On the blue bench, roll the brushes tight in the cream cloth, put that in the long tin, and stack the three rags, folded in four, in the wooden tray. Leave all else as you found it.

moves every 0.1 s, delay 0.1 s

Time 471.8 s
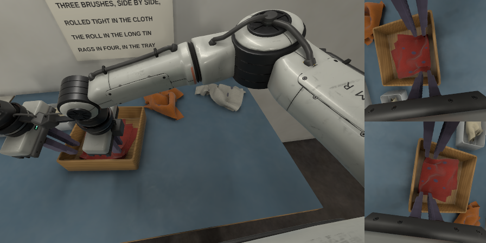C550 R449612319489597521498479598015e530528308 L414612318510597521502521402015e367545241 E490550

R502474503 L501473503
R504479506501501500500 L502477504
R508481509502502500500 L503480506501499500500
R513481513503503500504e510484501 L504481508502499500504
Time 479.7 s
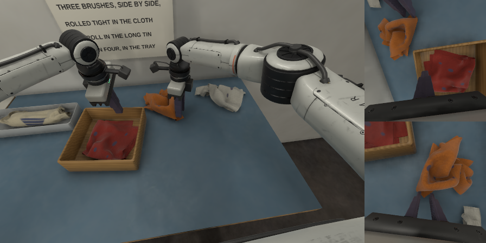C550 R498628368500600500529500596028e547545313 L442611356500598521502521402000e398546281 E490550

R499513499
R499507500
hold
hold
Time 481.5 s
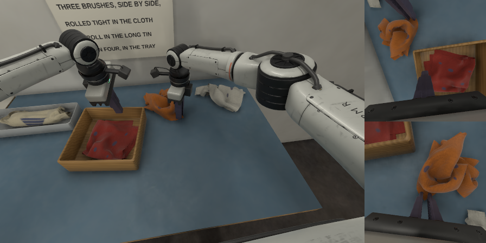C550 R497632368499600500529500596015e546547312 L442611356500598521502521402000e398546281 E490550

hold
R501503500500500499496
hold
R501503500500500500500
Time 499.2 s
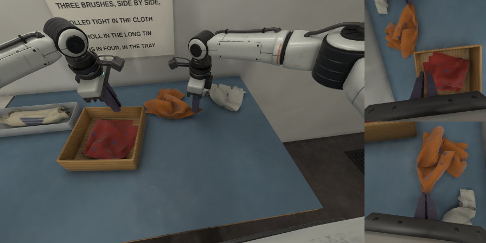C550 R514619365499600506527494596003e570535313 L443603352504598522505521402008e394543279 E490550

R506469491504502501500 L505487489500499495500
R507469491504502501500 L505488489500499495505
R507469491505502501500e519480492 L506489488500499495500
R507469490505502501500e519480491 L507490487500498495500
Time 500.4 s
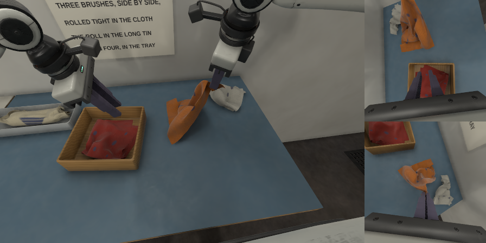C550 R526575349495594534542471586003e600512298 L454588333527593524517520404023e382543267 E490550

R511468486507504502500 L511497483500499494500
R511468486506504502500e516488483 L512498484500499493504
R511468486506504503500 L513499484499499493500
R511469487506504503500 L514500484499500493500
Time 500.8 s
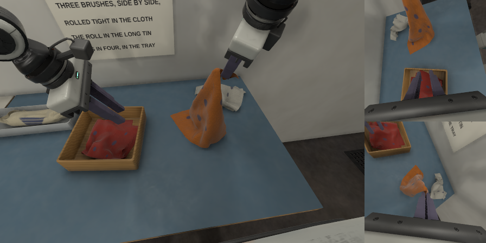C550 R530563343494590543547464581003e605509292 L458587327534591524521518404027e379544264 E490550

R511469487506504503500 L516500485500500493500
R510468487506504503500 L516500485499499493505
R510468487507504503500 L517500484499499493500
R511468487507504503500 L518500484499500492500
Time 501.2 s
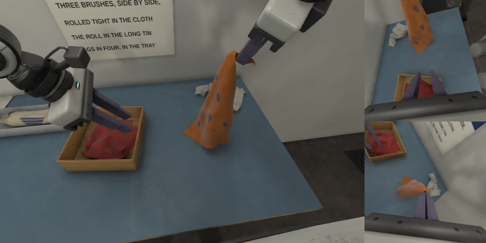C550 R535547336493584554554458573003e613506283 L466587319544586524524514404032e377547260 E490550

R511468487506503503500e509493484 L519500485499500492500
R511468488506503503500e509493484 L519500485498500492504
R511468488507504504500e508495485 L520500485498500492500
R510470488506504504500 L520500486499500492500
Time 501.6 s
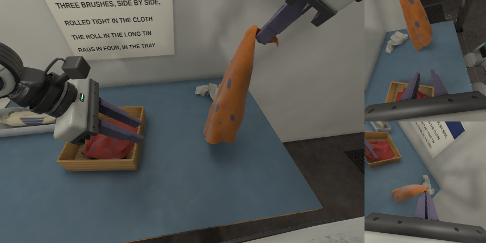C550 R540534331492579561559455566003e616504278 L473587313553582522526510404036e376550258 E490550

R506482492503502502500 L512500491499500495500
R502495498501501500500
hold
hold
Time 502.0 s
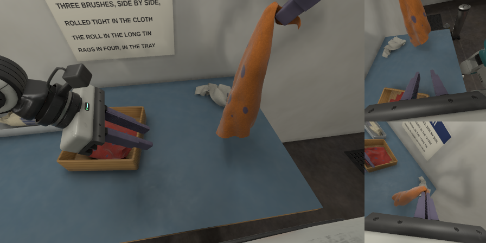C550 R542526328491574566563453561003e618503275 L478587308559578521526506404036e376552257 E490550

R500500500
hold
hold
hold
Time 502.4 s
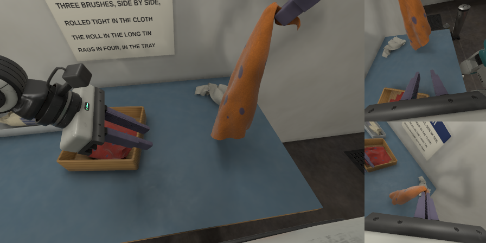C550 R542526328491574566563453561003e618503275 L478587309559578521526506404036e376552257 E490550

L501500500
hold
L500500500
hold
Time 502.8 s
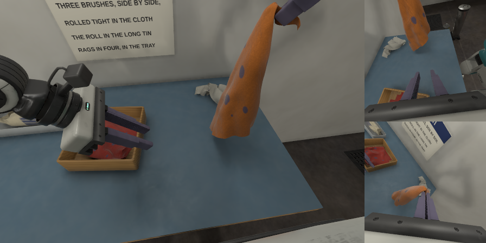C550 R542526328491575566563453561003e618503275 L478587309559578521526506404036e376552257 E490550

hold
hold
hold
hold
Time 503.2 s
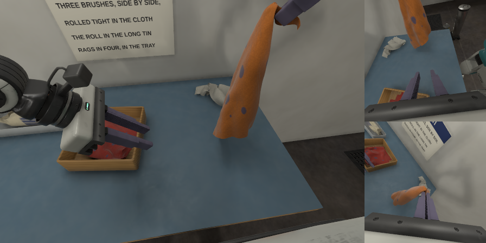C550 R542526328491575566563453561003e618503275 L478587309559578521526506404036e376552257 E490550

hold
hold
hold
hold
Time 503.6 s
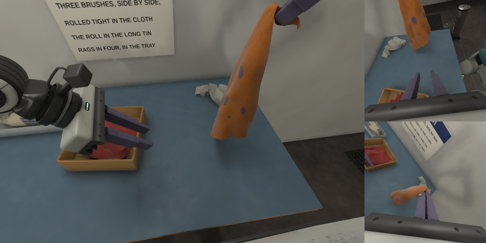C550 R542526328491575566563453561003e618503275 L478587309559578521526506404036e376552257 E490550

hold
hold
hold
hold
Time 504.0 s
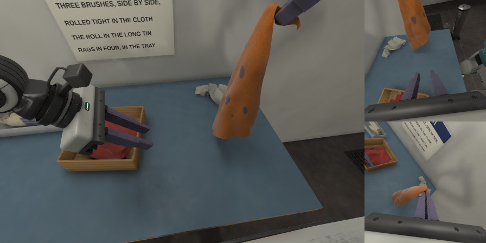C550 R542526328491575566563453561003e618503275 L478587309559578521526506404036e376552257 E490550

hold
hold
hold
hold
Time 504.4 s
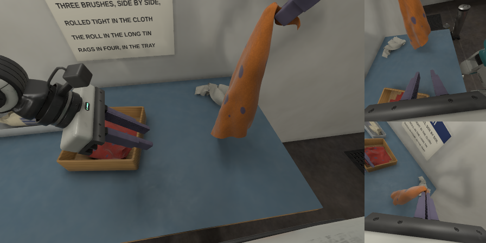C550 R542526328491575566563453561003e618503275 L478587309559578521526506404036e376552257 E490550

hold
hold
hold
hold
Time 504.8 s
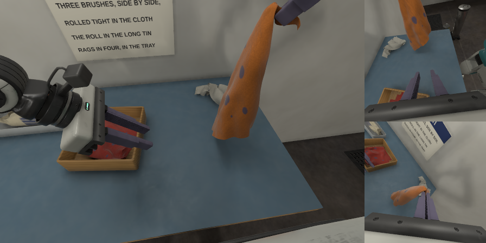C550 R542526328491575566563453561003e618503275 L478587309559578521526506404036e376552257 E490550

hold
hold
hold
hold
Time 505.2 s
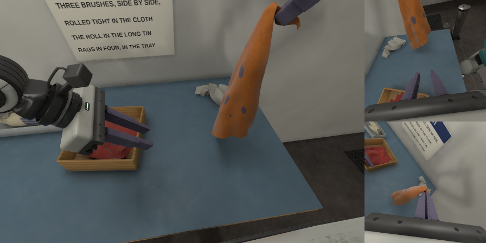C550 R542526328491575566563453561003e618503275 L478587309559578521526506404036e376552257 E490550

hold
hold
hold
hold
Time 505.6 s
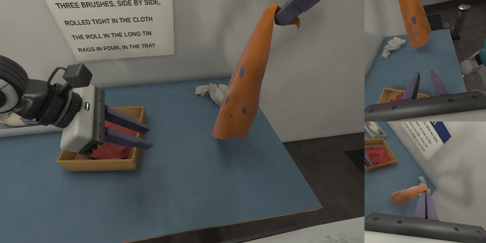C550 R542526328491575566563453561003e618503275 L478587309559578521526506404036e376552257 E490550

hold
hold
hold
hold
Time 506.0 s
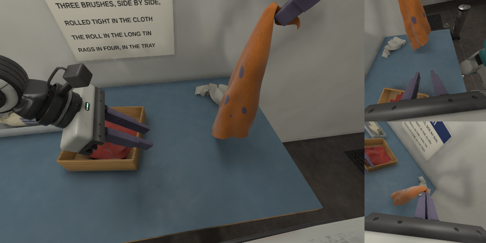C550 R542526328491575566563453561003e618503275 L478587309559578521526506404036e376552257 E490550

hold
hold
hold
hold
